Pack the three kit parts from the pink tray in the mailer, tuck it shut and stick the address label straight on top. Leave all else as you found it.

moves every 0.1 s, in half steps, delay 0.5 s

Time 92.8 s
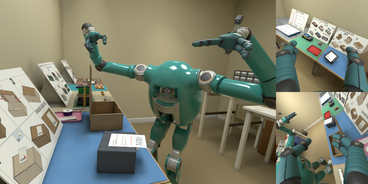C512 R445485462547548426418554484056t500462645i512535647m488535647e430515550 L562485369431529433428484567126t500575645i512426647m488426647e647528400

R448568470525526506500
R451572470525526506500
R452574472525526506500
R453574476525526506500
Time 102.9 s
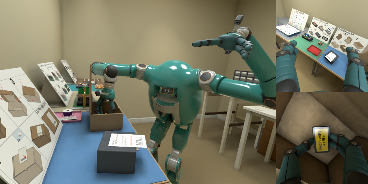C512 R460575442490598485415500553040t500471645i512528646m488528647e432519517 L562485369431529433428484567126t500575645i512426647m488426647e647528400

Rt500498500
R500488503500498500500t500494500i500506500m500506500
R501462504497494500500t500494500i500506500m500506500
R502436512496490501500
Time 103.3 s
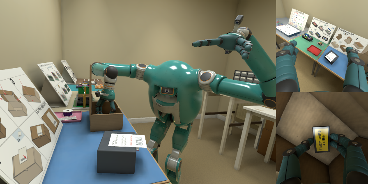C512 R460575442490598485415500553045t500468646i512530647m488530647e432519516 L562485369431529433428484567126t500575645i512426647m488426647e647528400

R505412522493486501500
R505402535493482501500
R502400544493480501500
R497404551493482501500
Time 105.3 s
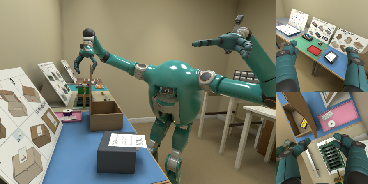C512 R422520471504591459400504500061t500460646i512539647m488539647e436497561 L562485369431529433428484567126t500575645i512426647m488426647e647528400

R492602461491482502500
R498596466491482502500
R503580475493486501500
R503556485496492501500
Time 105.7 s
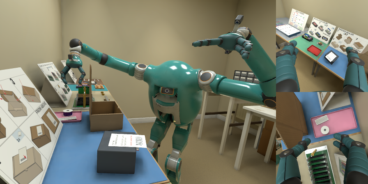C512 R409537461509588454401503486061t500460646i512539647m488539647e433502555 L562485369431529433428484567126t500575645i512426647m488426647e647528400

R502528493498496501500
R500510497
hold
hold
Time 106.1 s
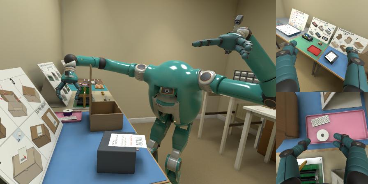C512 R407556454514586451403501474061t500460646i512539647m488539647e431511550 L562485369431529433428484567126t500575645i512426647m488426647e647528400

hold
R501518494
R501536489e497506490
R503540488e497508487
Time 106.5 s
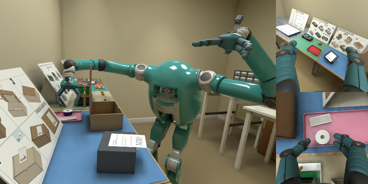C512 R408564452516585450405500470061t500460646i512539647m488539647e430514549 L562485369431529433428484567126t500575645i512426647m488426647e647528400

R503530490
R502526493
R501522494
R500514497
hold
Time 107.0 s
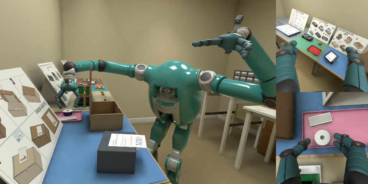C512 R408568450516585450405500470061t500460646i512539647m488539647e430515547 L562485369431529433428484567126t500575645i512426647m488426647e647528400

hold
Rt500504500i500496500m500496500
R500504500t500505500i500495500m500495500
Rt500505500i500495500
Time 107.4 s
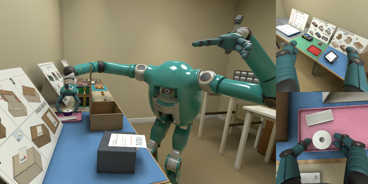C512 R408573449516585450405500470061t500460646i512539647m488539647e429517546 L562485369431529433428484567126t500575645i512426647m488426647e647528400

Rt500505500i500495500m500495500
R503504500t500505500i500495500m500495500
Rt500505500i500495500m500495500
Rt500505500i500495500m500495500
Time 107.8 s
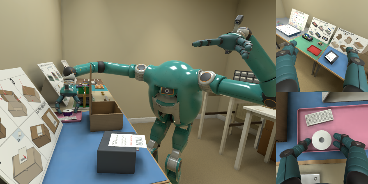C512 R408574448515585450405499470060t500461646i512538647m488538647e429517546 L562485369431529433428484567126t500575645i512426647m488426647e647528400

Rt500500499i500499500m500495500
Rm500495500
Rm500495500
Rm500495500
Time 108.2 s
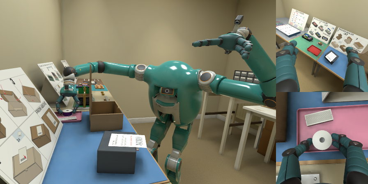C512 R408574448515585450405499470049t500467646i512532647m488536646e429517546 L562485369431529433428484567126t500575645i512426647m488426647e647528400

Rt500499500m500495500
Rm500495500
Rm500495500
Rm500495500
Rt500503500i500497500m500498500
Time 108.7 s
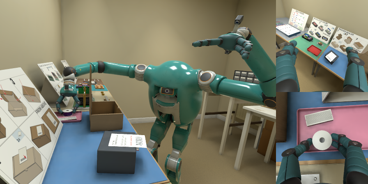C512 R408574448515585450405499470047t500468645i512531647m488532647e429517546 L562485369431529433428484567126t500575645i512426647m488426647e647528400

Rt500507499i500494499m500495499
Rt500511498i500491498m500492498
hold
Rt500511498i500491498m500491498
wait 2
R501478502499504498500
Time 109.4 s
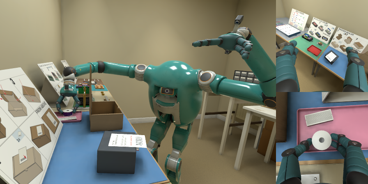C512 R408574448515585450405499470044t500468645i512529647m488529646e429517546 L562485369431529433428484567126t500575645i512426647m488426647e647528400

R502448503499508498500
R504416505500512500500
R508400507500514500500
R507394509500516500500
R510394515502516499500
R516396520502516499500
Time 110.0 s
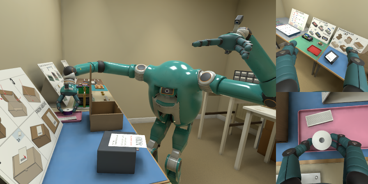C512 R408573448515585449404500471043t500469645i512529646m488528646e430517546 L562485369431529433428484567126t500575645i512426647m488426647e647528400

R520398525500516500500
R531404532500516500500
R538410539500516500500
R550422544500516500500
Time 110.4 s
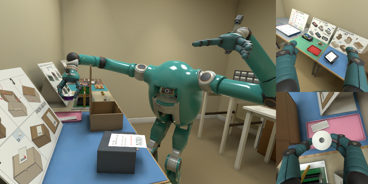C512 R410550450509585448402500483043t500469645i512529646m488528646e431509550 L562485369431529433428484567126t500575645i512426647m488426647e647528400

R563434547500516500500
R575454543500514500500
R582474532500514500500
R586496516502514499500
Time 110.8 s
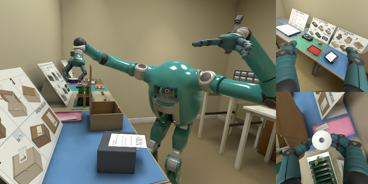C512 R415528457503585447400500495043t500469645i512529646m488528646e433502555 L562485369431529433428484567126t500575645i512426647m488426647e647528400

R587512497500512497500
R585530476499514498500
R579542458500514500500e476508445
R568550441502514499500
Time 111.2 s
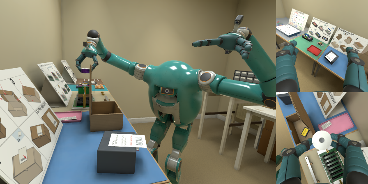C512 R430516466496585447400499507043t500469645i512529646m488528646e438496564 L562485369431529433428484567126t500575645i512426647m488426647e647528400

R558554428499516498500
R545558421499516498500
R535558419499516498500
R526560418499516498500
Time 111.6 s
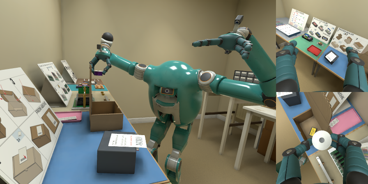C512 R446518465491585448401499516043t500469645i512529646m488528646e438496564 L562485369431529433428484567126t500575645i512426647m488426647e647528400

R521560417500514500500
R514562415500510500500
R508560417
R502554435498502501500
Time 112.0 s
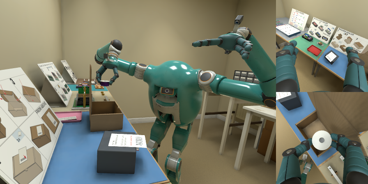C512 R459532448484585450404500529043t500469645i512529646m488528646e432501543 L562485369431529433428484567126t500575645i512426647m488426647e647528400

R500542454
R499524476
R498508491
R499502498
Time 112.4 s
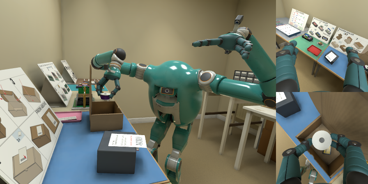C512 R463545430480585452407500538043t500469645i512529646m488528646e432509520 L562485369431529433428484567126t500575645i512426647m488426647e647528400

R500500500
hold
hold
R498524501
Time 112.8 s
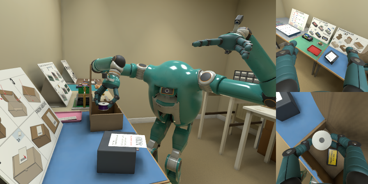C512 R463553421479585452408499538043t500469645i512529646m488528646e434515510 L562485369431529433428484567126t500575645i512426647m488426647e647528400

R498550501e498518504
R498570501e498526504
R498574501
R501566502
R501548502
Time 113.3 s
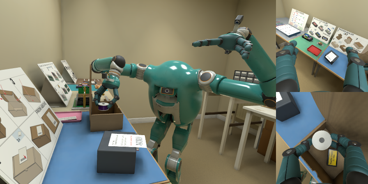C512 R463553421479585451408500538043t500469645i512529646m488528646e434515510 L562485369431529433428484567126t500575645i512426647m488426647e647528400

R500534500
R500524500t500508498i500493499m500494499
R500512500t500503500i500498500m500498500
Rt500499500i500501500m500501500
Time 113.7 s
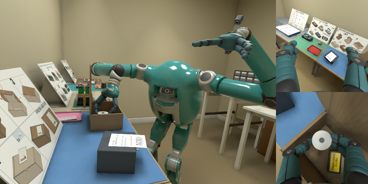C512 R463566421479585451408499538043t500469645i512529646m488528646e433521511 L562485369431529433428484567126t500575645i512426647m488426647e647528400

Rt500498500i500502500m500502500
R500504500t500497500i500503500m500504500
Rt500496500i500504500m500505501
Rt500496500i500505500m500508501
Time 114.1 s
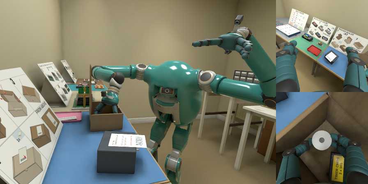C512 R463574421479585451408499538043t500469645i512529647m488528646e433525512 L562485369431529433428484567126t500575645i512426647m488426647e647528400

Rm500509501
Rt500499500m500509501
Rm500508501
Ri500501500m500508501
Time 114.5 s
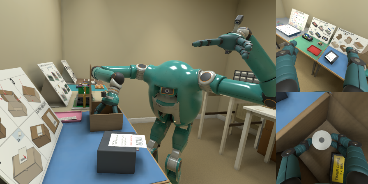C512 R463575421479585451408499538047t500466645i512531647m488530646e433525512 L562485369431529433428484567126t500575645i512426647m488426647e647528400

hold
hold
R501482504502504496500
R505458509503506495500m500504501
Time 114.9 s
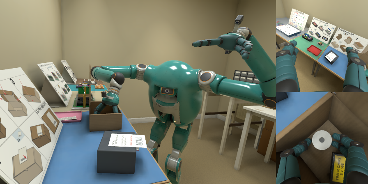C512 R463575421479585451408499538055t500463645i512535647m488533646e433525511 L562485369431529433428484567126t500575645i512426647m488426647e647528400

R512432516505508496500m500499500
R519422523506510495500m500496500
R525418531506510495500m500495500
R527422537506510495500
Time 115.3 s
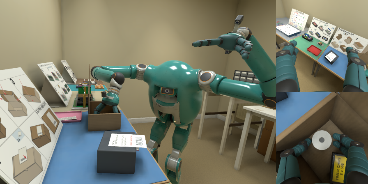C512 R463575421479585451408499538057t500463645i512536647m488538646e433525511 L562485369431529433428484567126t500575645i512426647m488426647e647528400

R526436538506510495500e504454499
R521452532505508496500e504466499
R512474518e501484502
R504492505
